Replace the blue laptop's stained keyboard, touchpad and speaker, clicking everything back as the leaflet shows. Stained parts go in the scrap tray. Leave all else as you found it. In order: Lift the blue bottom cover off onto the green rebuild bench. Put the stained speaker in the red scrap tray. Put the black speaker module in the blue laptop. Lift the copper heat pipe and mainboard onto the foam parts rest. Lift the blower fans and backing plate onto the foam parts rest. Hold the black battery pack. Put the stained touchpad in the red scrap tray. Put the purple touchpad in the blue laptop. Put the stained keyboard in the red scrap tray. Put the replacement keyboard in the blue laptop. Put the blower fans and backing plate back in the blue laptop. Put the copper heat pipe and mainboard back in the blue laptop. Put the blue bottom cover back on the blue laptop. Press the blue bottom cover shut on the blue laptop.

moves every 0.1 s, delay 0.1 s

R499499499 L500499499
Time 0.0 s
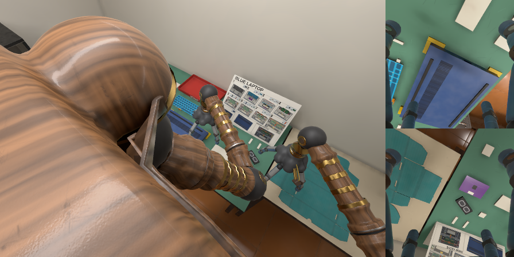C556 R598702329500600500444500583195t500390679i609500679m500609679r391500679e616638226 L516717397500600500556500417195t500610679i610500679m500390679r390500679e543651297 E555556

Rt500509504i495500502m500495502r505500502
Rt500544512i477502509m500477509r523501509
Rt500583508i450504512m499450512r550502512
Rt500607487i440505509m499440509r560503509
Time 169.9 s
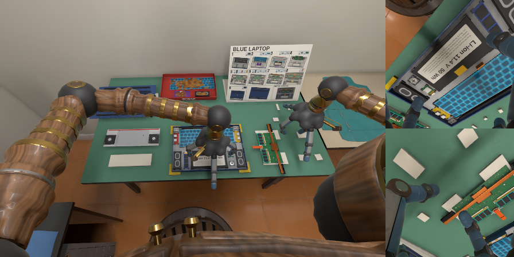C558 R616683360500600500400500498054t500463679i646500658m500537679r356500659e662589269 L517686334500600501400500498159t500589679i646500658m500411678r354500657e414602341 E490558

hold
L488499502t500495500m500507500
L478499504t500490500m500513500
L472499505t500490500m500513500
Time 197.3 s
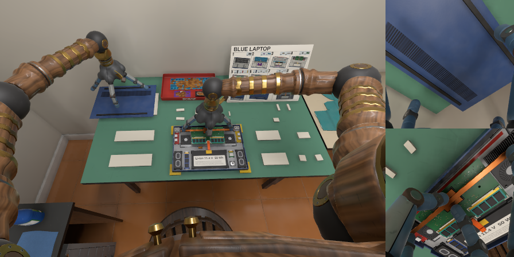C558 R517692369500600500501500400012t500484677i619500675m500516677r381500675e615594345 L401682427500600500502500400186t500603679i644500659m500397679r356500659e375590328 E490558

hold
R500503499
R500507498
R500507498
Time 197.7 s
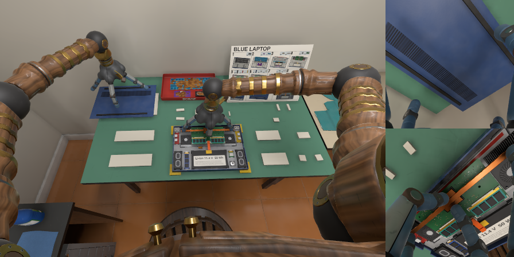C558 R518693370500600500501500400012t500484677i619500675m500516677r381500675e615594345 L401682428500600500502500400186t500603679i644500659m500397679r356500659e375590328 E490558

R500505499
R500503499
R500502498
R500502498
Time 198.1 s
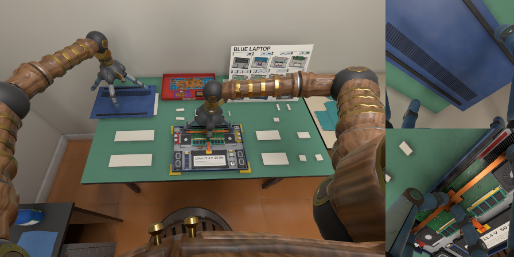C558 R518696369500600500501500400012t500484677i619500675m500516677r381500675e615596345 L401682427500600500502500400186t500603679i644500659m500397679r356500659e375590328 E490558

R500503499
hold
hold
hold
hold
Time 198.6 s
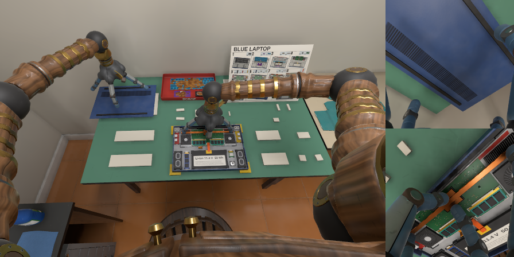C558 R518697369500600500501500400012t500484677i619500675m500516677r381500675e615596345 L401682428500600500502500400186t500603679i644500659m500397679r356500659e375590328 E490558

Rt500508495i504500498m500487491r496500498
Rt500497499i512500493m500500498r490500495
Rt500490501i523500485m500510501r482500490
Rt500489502i522500485m500512502r484500490
Ri515500489r485500489
Rm500504501r490500491
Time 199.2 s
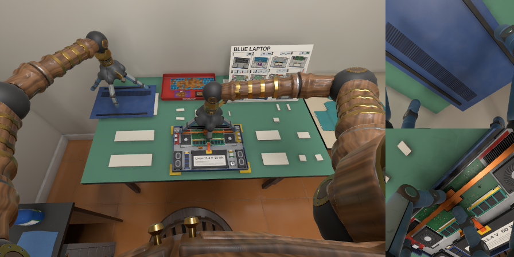C558 R518697369500600500501500400031t500474678i643500661m500525678r364500665e615596345 L401682428500600500502500400186t500603679i644500659m500397679r356500659e375590328 E490558

R500498499r493500494
R500495499
R500487499t500501500r498500498
R500479499
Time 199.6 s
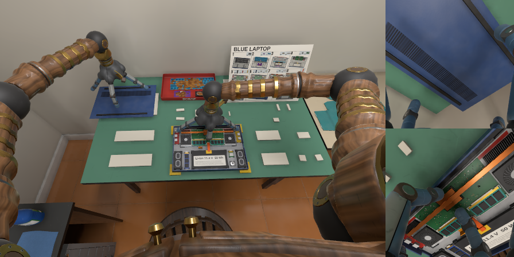C558 R518696369500600500501500400035t500473679i646500658m500527678r355500658e615596345 L401682428500600500502500400186t500603679i644500659m500397679r356500659e375590328 E490558

R500475499
R500475499
R499484499
R500494499
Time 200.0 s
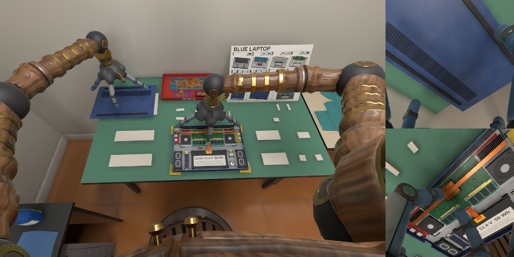C558 R517685369499600500501500400034t500474679i646500658m500527678r354500657e617590346 L401682428500600500502500400186t500603679i644500659m500397679r356500659e375590328 E490558

hold
hold
L499511497
L498524496
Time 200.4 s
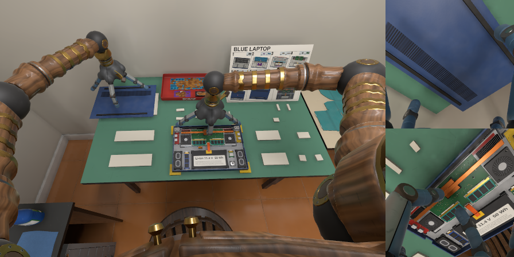C558 R517685369500600500501500400034t500474679i646500658m500527678r354500657e617590346 L401684427500600500502500400186t500603679i644500659m500397679r356500659e376591328 E490558

L498529495
L499526496500499499500
L500518497
L500511497501500500500
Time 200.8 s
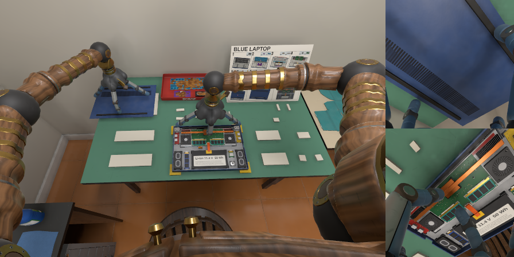C558 R518685369500600500501500400034t500474679i646500658m500527678r354500657e617590345 L401696426502600499502499400186t500603679i644500659m500397679r356500659e379598327 E490558

L500507498
L500507499
L500504499e508499506
Le506498505
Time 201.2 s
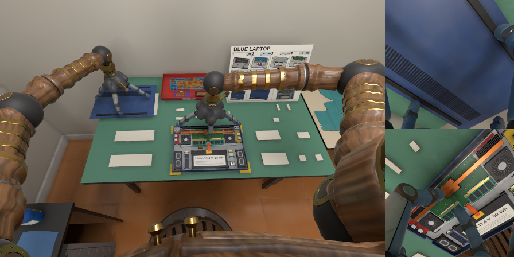C558 R517685370500600500501500400034t500474679i646500658m500527678r354500657e616590346 L400698427501600500502500400186t500603679i644500659m500397679r356500659e379598328 E490558

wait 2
Lt500497500i502500498m500503500r498500498
Lt500491500m500508500
Lt500493502m500509502
Lt500480504i499500501m500529505r501500501
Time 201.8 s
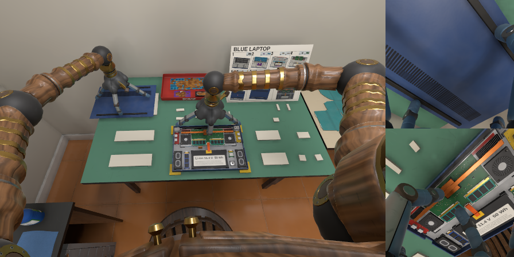C558 R517685370500600500501500400034t500474679i646500658m500527678r354500657e616590346 L400698427501600500502500400184t500602678i643500660m500398678r356500660e379598328 E490558

Lt500467504i495500504m500548503r505500504
Lt500463502i492500506m500553500r508500506
Li491500507r509500507
Li492500506r508500506
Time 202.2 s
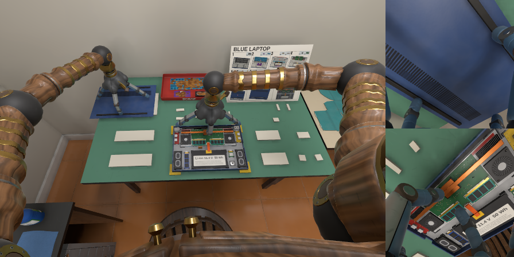C558 R517685370500600500501500400034t500474679i646500658m500527678r354500657e616590346 L400698427501600500502500400176t500599679i638500664m500403680r362500664e379598328 E490558

Li492500505r508500505
Lr506500504
Li495500503r505500503
Li493500504r506500503
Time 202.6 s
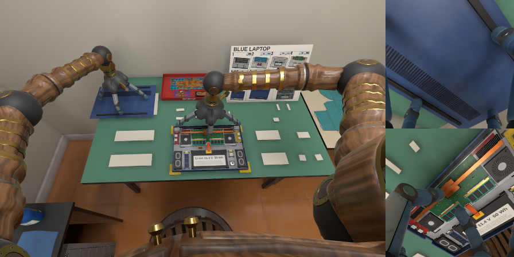C558 R517685370500600500501500400034t500474679i646500658m500527678r354500657e616590346 L400698427501600500502500400176t500598680i628500671m500403680r371500671e379598328 E490558

hold
Lr504500502
Li497500501r505500502
L500502498
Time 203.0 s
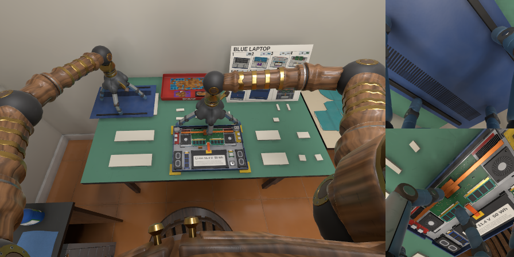C558 R517685370500600500501500400034t500474679i646500658m500527678r354500657e616590346 L400698427501600500502500400176t500599680i622500675m500403680r377500674e379598328 E490558

L500500498i497500501r505500502
Li496500502r503500501
L500499498
hold
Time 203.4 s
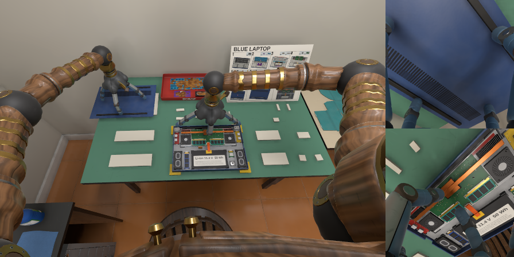C558 R517685369500600500501500400034t500474679i646500658m500527678r354500657e617590346 L401697426501600500502500400176t500599679i617500676m500403680r384500676e378598327 E490558

L500498498
L500497499
L500496499
L500493499
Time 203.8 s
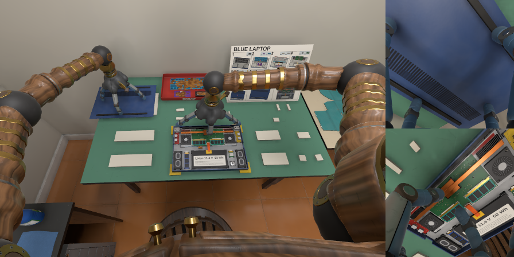C558 R518685369500600500501500400034t500474679i646500658m500527678r354500657e617590345 L401697426501600500502500400176t500599679i616500677m500403680r384500677e378598327 E490558

L500489498
L500479498
L500472499
L500480499
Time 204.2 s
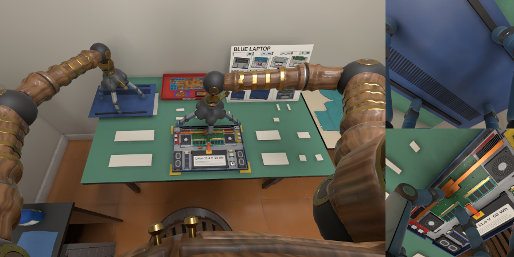C558 R518685369500600500501500400034t500474679i646500658m500527678r354500657e617590345 L400691426501600501502501400176t500599679i616500677m500403680r384500677e375594326 E490558

hold
L501499499
hold
hold
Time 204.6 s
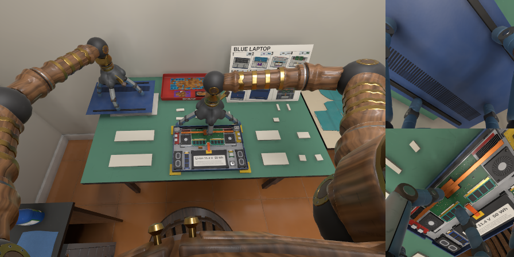C558 R518685369500600500501500400034t500474679i646500658m500527678r354500657e617590346 L401688426501600500502500400176t500599679i616500677m500403680r384500677e375594326 E490558

hold
L500497498
hold
L501498499
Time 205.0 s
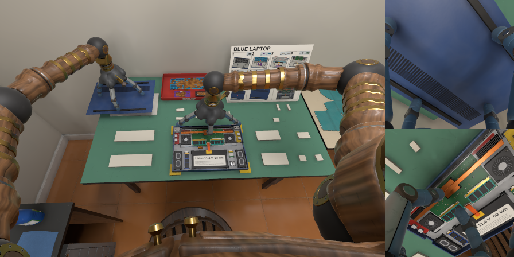C558 R518685369500600500501500400034t500474679i646500658m500527678r354500657e617590346 L401688426501600500502500400176t500599679i616500677m500403680r384500677e375593326 E490558

hold
hold
hold
R515498495500505499500 L513498490
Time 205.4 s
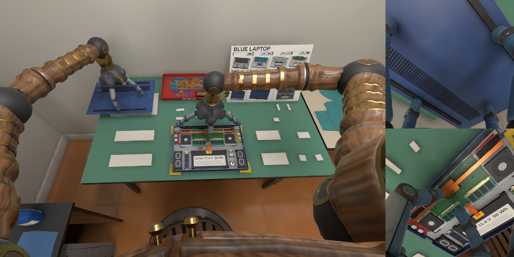C558 R518685369500600500501500400034t500474679i646500658m500527678r354500657e617590345 L401688426501600500502500400176t500599679i616500677m500403680r384500677e375593326 E490558

R531496492500511499500e524496484 L526498481
R543494489500516500500e537496473 L538498475
R549494487500518501500e540497467 L544497472e498502498
R551495487500519500500 L546498470e500501500
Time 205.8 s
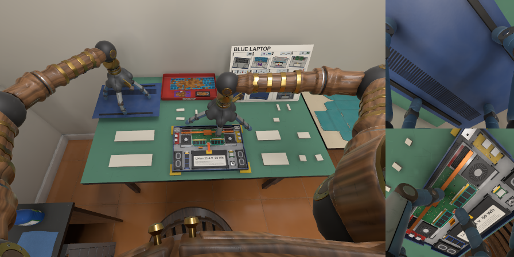C558 R534683365500600500480500402034t500474679i646500658m500527678r354500657e632588334 L416687416501600501502501400176t500599679i616500677m500403680r384500677e371594323 E490558

R551495488500519499500 L546498470
R550494488500519499500 L546499470
R550494487500519500500 L546499470
R550494487499519500500 L546498471e509505505
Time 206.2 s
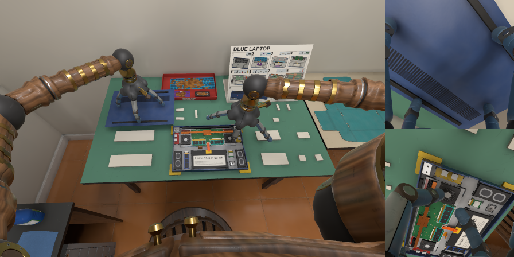C558 R556681360499600501452500412034t500474679i646500658m500527678r354500657e648586314 L435687404500600501502501400176t500599679i616500677m500403680r384500677e371596322 E490558

R550494487499519499500 L546498470e511503507
R550494487500518499500 L546498470e513504508
R550494487500518499500 L545499470e515506509
R550494487500519499500 L545498470e517506510
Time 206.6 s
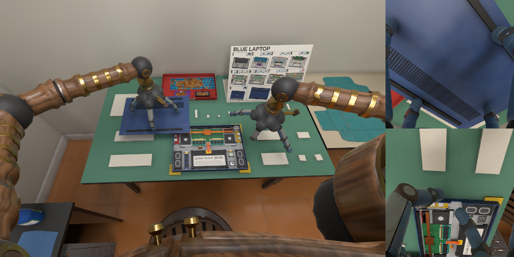C558 R576679355500600501432500427034t500474679i646500658m500527678r354500657e656584298 L453687392500600501502501400176t500599679i616500677m500403680r384500677e373597325 E490558

R549494488500519499500 L545498470e519506510
R549494488500519500500 L545498470500501500500e522507511
R549494487499519500500 L545498470e524507512
R543495488499516499500 L545498470e526508512
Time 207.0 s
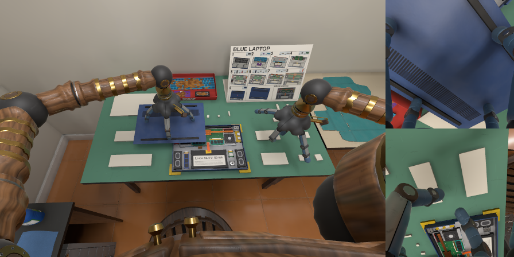C558 R598676350500600500413500450034t500474679i646500658m500527678r354500657e663580275 L473687379500600501502501400176t500599679i616500677m500403680r384500677e381600329 E490558

R534495491500513499500 L545499470e528507512
R519497495500508499500 L545499470e531507512
R506498498 L545498470e533507512
R499499499 L545498470e535507511
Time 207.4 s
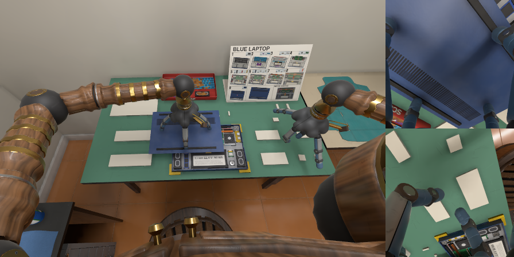C558 R610675347500600500406500465034t500474679i646500658m500527678r354500657e665577263 L495686365500600501502501400176t500599679i616500677m500403680r384500677e395603335 E490558

L545498471e537508510
L543499471e537507509
L539501473e535507507
L526507482e525508503
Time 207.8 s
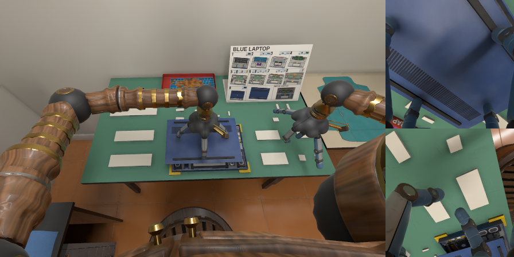C558 R610675347501600500407500464034t500474679i646500658m500527678r354500657e665577263 L514687353500600501502501400176t500599679i616500677m500403680r384500677e411607338 E490558

L512513491e514508500
L502509496
L499502499
hold
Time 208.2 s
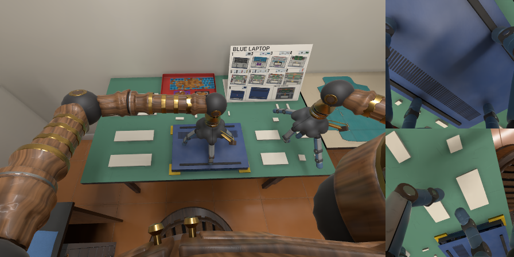C558 R609675347501600500407500464034t500474679i646500658m500527678r354500657e665577263 L517691350500600500502500400176t500599679i616500677m500403680r384500677e414609338 E490558

hold
hold
hold
hold
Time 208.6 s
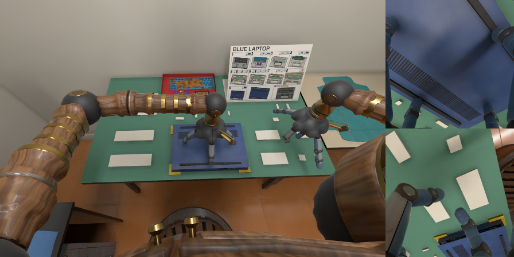C558 R609675347501600500407500464034t500474679i646500658m500527678r354500657e665577263 L517691350500600500501500400176t500599679i616500677m500403680r384500677e414609338 E490558

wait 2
L498502499
L498505499500500501500
L498505499
L499503499
L499501499
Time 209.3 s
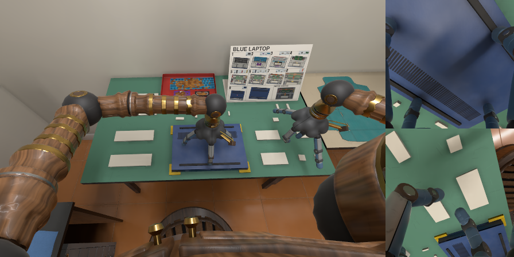C558 R609675347501600500407500464034t500474679i646500658m500527678r354500657e665577263 L516693351499600500501500400176t500599679i616500677m500403680r384500677e414609338 E490558

hold
hold
L499500499t500468502i503500498m500546500r497500499
Lt500482502i514500492m500526502r487500493
Lt500497501i517500491m500504501r476500486
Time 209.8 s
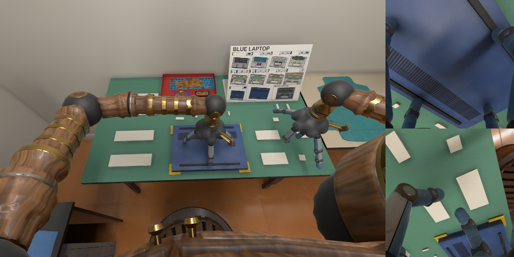C558 R609675347501600500407500464034t500474679i646500658m500527678r354500657e665577263 L516693351499600500501500400176t500599679i617500676m500403680r382500676e414610338 E490558

Lt500502499i522500486m500496499r479500487
Li517500488m500495499r485500489
Li512500490m500495499r491500493
Lt500502500m500495499
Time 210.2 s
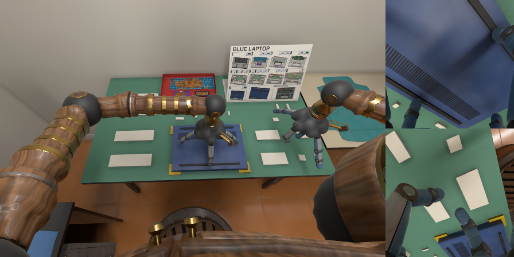C558 R609675347501600500407500464034t500474679i646500658m500527678r354500657e665577263 L516693351499600500502500400180t500600679i642500661m500401679r358500661e414610338 E490558

L500498498
Li505500496
Li505500496m500501500
Lt500499500i503500497
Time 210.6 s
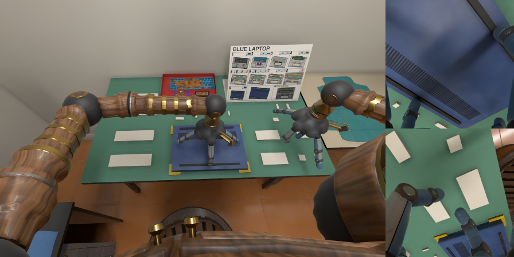C558 R609675347501600500407500464034t500474679i646500658m500527678r354500657e665577263 L517693350499600500501500400185t500602679i645500659m500397679r354500658e414610338 E490558

Lm500502500
Li501500499
L499501499
L499504499
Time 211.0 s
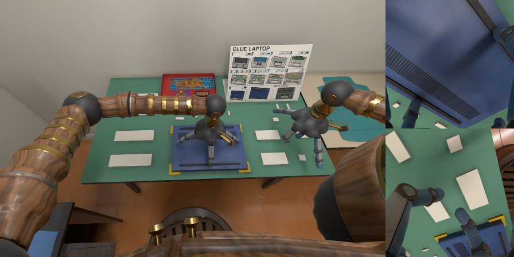C558 R609675347501600500407500464034t500474679i646500658m500527678r354500657e665577263 L517693350499600500501500400182t500601679i643500660m500399679r354500658e414610338 E490558

L499506499
L499507499500500500500
L499509499
L499511499
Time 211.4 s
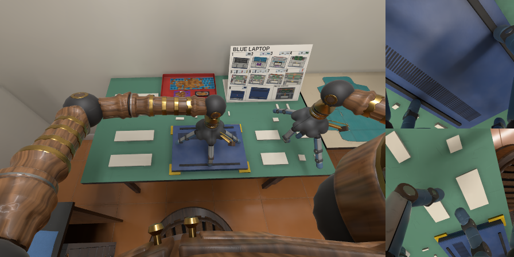C558 R610675347501600500407500464034t500474679i646500658m500527678r354500657e665577263 L517694351500600500501500400183t500602678i645500659m500399678r354500658e414611338 E490558

L499512499
Lt500498501m501501501
L499508499
L499504499t500497502m501500502
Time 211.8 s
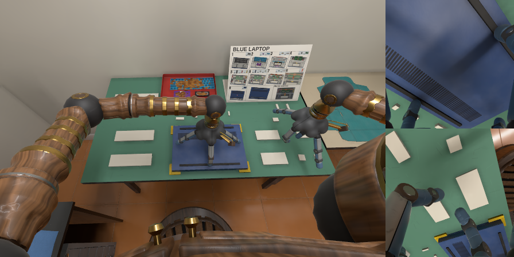C558 R610675347501600500407500464034t500474679i646500658m500527678r354500657e665577264 L517694351500600500501500400183t500602678i645500659m499399678r354500658e414611338 E490558

L499502499
hold
L499503499t500497501
Li501500499m501504501r501500501
Lt500493501i498500501m501510502r504500503
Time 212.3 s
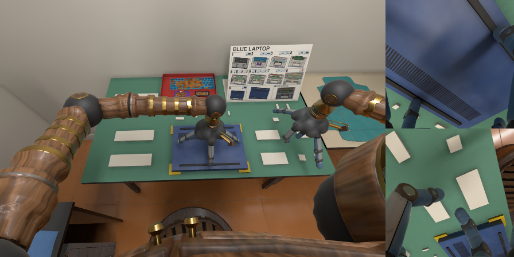C558 R610675347501600500407500464034t500474679i646500658m500527678r354500657e665577263 L517694351499600500501500400182t500601679i644500659m500399679r354500658e414611338 E490558

Lt500483502i496500503m500524503r506500505
Lt500471502i495500504m500542502r508500506
Lt500465502i495500504m500551500r508500506
Li496500503r508500506
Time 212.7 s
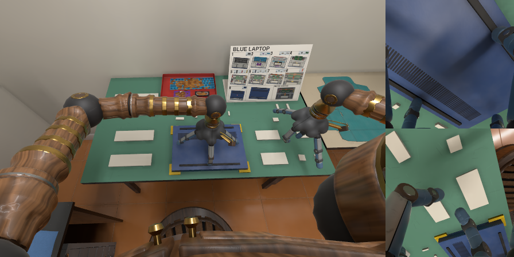C558 R610675347501600500407500464034t500474679i646500658m500527678r354500657e665577263 L517694351499600500501500400176t500599679i635500667m499403680r361500664e414611338 E490558

Li496500502m500550499r508500505
Li497500502r508500505
Lt500465501r508500505
Li502500499r508500505
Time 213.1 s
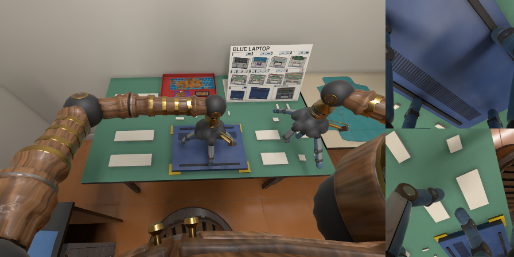C558 R610675347501600500407500464034t500474679i646500658m500527678r354500657e665577263 L517694351499600500501500400176t500599679i627500672m499403680r371500670e414611338 E490558

Lr509500505
hold
L499503499r506500503
L499501499
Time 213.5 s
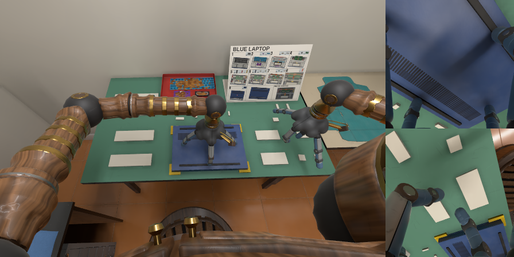C558 R610675347501600500407500464034t500474679i646500658m500527678r354500657e665577263 L517694351499600500501500400176t500599679i629500671m499403680r381500676e414611338 E490558

L499499499
L499497499e501496502
L499496499
hold
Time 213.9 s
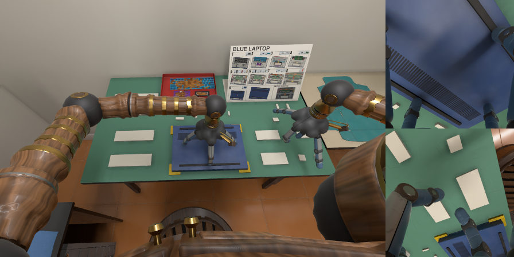C558 R609675347501600500407500464034t500474679i646500658m500527678r354500657e665577263 L517694350499600500501500400176t500599679i629500671m500403680r383500677e414610337 E490558

hold
L499498499t500469502i501500499m500545501r498500499
L499499499t500484503i507500495m500525503r487500493
L499500499t500500501i508500494m500501501r477500486
Lt500506499i514500489m500492499r479500486
Lt500507499i512500490m500491499r485500489
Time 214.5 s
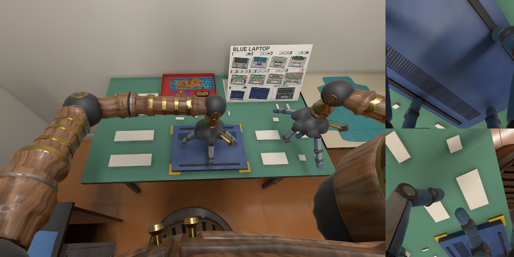C558 R609675347501600500407500464034t500474679i646500658m500527678r354500657e665577263 L517693351500600500502500400177t500600680i636500666m500403680r366500667e414610338 E490558

Lt500506499m500490498r491500492
Lt500504499
L499500499i501500499m500496498
L499498498m500501500
